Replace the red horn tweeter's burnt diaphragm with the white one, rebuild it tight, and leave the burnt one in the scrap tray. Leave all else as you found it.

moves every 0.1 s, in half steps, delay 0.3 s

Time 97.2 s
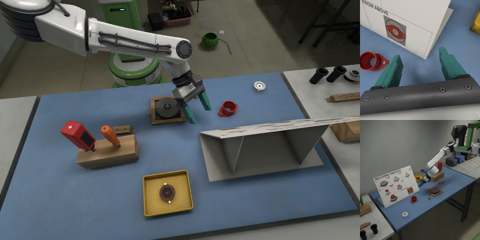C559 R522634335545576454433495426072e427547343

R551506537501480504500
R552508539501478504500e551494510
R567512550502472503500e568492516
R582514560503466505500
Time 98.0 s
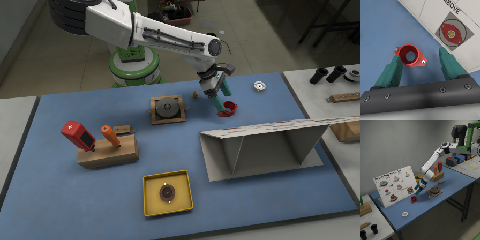C559 R546638353554580472460494408072e449546347

R586514566505460507500
R588512565503460505500
R588514565503460505500
R586516566502460506500
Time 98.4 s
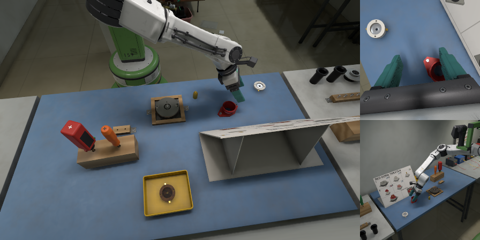C559 R567642369555583492492495400072e469549358

R578514562502462506500
R572514557503464505500
R549510541502474503500
R521508522501488502500
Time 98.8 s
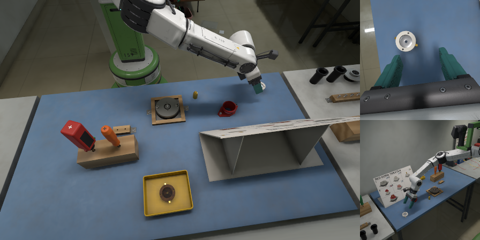C559 R586645383551586509521498402072e482563373

hold
hold
R500502500
R498518501
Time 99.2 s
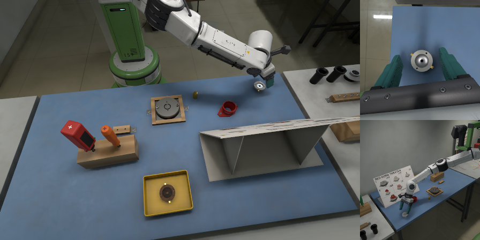C559 R594647389546587518535500406072e489568384

R500534503
R501542504
R501536502
R498522501
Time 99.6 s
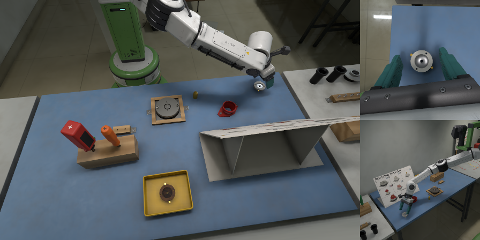C559 R594649389547587518535500406072e490570386

hold
hold
R500500500500500500460
R500500500500500500460
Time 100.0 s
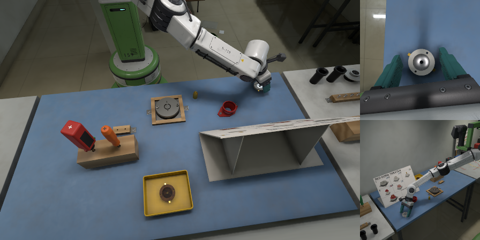C559 R594655390547587518535500406072e491573391

R500500500500500500460
hold
R498498501500500500460
R498498501500500500460
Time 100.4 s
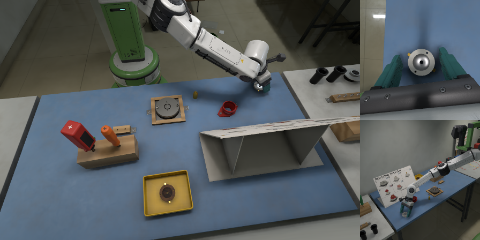C559 R594655390547587518535500406068e491574391

R500498500500500500460
R500500500500500500490
R500500500500500500490
R500500500500500500490
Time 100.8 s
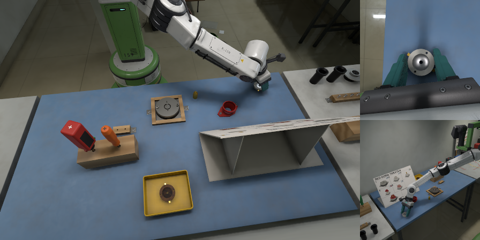C559 R594655390547587518535500406051e491573391

hold
hold
hold
hold
hold
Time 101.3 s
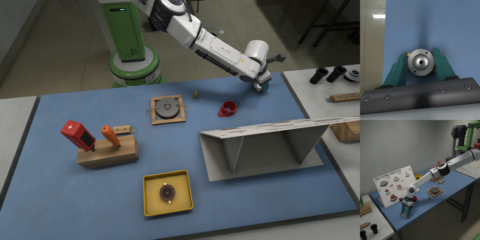C559 R594655390547587518535500406050e491574391

R500484500500502500500
R500466500500504500500
R500436497500510500500
R494418495500516500500
R472426488500520500500
R447450481500522500500
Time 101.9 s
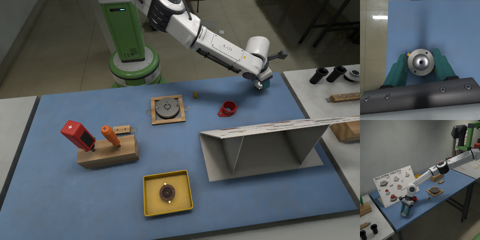C559 R594649390547587516532500405050e489569384

R423474474501526502500
R404490468501528502500
R392500466501528502500
R391500464501528502500
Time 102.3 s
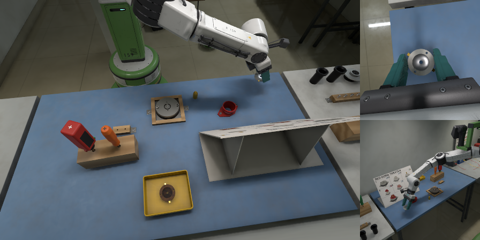C559 R587637387550586509518499402050e484557372

R392500466501528502500
R392500466501528502500
R394500465500528500500e436462462
R394500465498528501500e430476464
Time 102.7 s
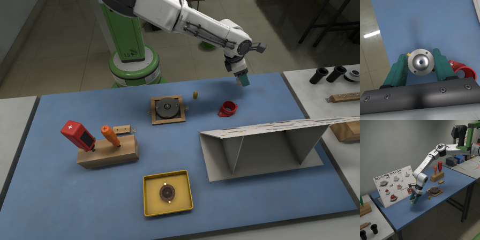C559 R565637380550586499498500400050e471544358

R394500465498528501500e422494467
R394498465500530500500e414502468
R394498465500530500500e412502472
R394500465501528502500e412506479
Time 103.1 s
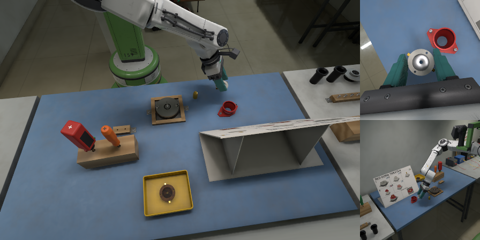C559 R543637372549586489478500402050e458536350

R394500465500528503500e407502480
R392500466498528501500e405508487
R392498466500528500500e404502492
R394500467500528500500e402502496
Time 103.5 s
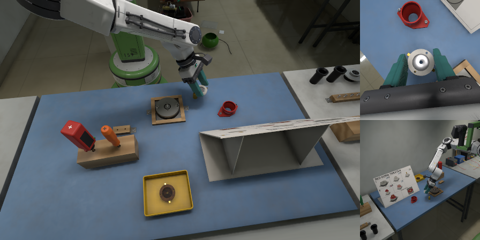C559 R517637364545587478455500410050e434536343

R402504469500526500500e414502502
R417512473500524500500
R447528484
R477538495498506501500
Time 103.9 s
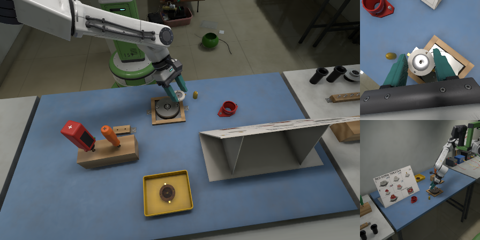C559 R495637357540586469439500421050e413537342

R494528499
hold
hold
R500500500
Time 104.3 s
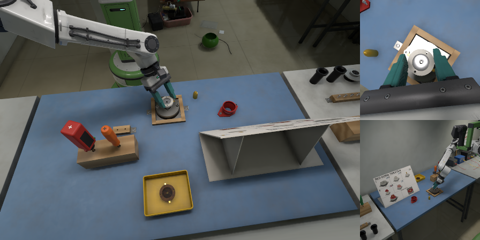C559 R488643355537586466433500426050e407543343

hold
R500506500
R503514500
R503516500e507510500
R501514502e506504498
R500512500
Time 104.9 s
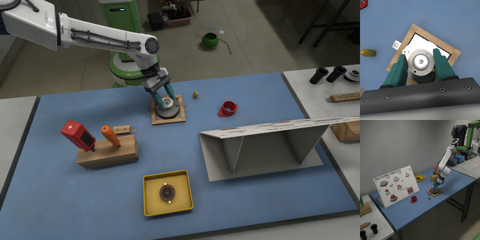C559 R488644355537586466433500425050e407543343

R500514500
R500514500
R500512500
R500508500
